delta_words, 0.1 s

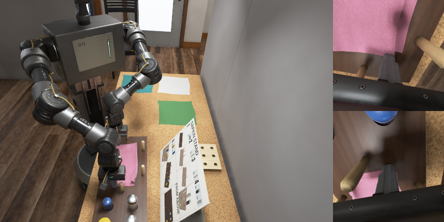R -184 893 504, 0 100 0, -100 0 -7, 0. L -211 893 754, 0 100 -1, -100 0 -7, 0. Base. Camera 934, 4 65 76, 100 -6 0

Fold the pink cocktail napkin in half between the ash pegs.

R left 3 down 1 away 1 tipaway 0 L left 3 down 1 near 1 tipaway 0 B500500500
